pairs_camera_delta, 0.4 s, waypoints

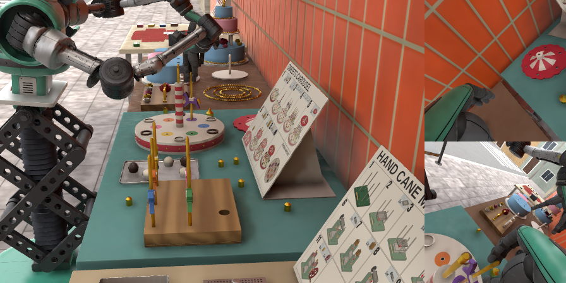R -73 -222 1686, -5 88 48, -41 -46 79, 21, tips 13 22 124, 21 56 125, 6 59 126, -10 40 66, -21 39 60. L -44 -371 1942, 0 93 37, -100 -4 8, 96, tips 15 12 123, 21 -106 124, 4 -106 125, -13 -107 122, -28 -104 102. Base. Camera 573, -1 -93 -37

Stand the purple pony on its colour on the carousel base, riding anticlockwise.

R: position x=+0 y=+0 z=+0 grip=-9 thumb thumb_x=+1 thumb_y=+10 thumb_z=-1 index index_x=+0 index_y=+0 index_z=+0 middle middle_x=+0 middle_y=+0 middle_z=+0 ring ring_x=+0 ring_y=+1 ring_z=+0 little little_x=+0 little_y=+0 little_z=+0 | L: position x=+0 y=+0 z=+0
